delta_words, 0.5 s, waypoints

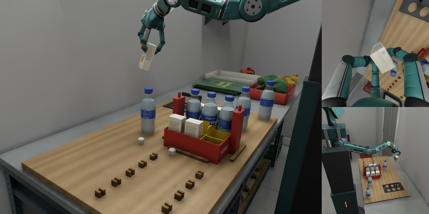R -59 108 1046, -28 95 16, 67 31 -67, 20, tips 0 -7 144, 34 19 153, -8 5 145. Base. Camera 434, 1 32 95, 100 -3 0

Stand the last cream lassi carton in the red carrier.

R right 101 down 20 near 161 tipaway 2 ccw 13 tipright 5 close 15t500511493i453473470m521488482 B500500500
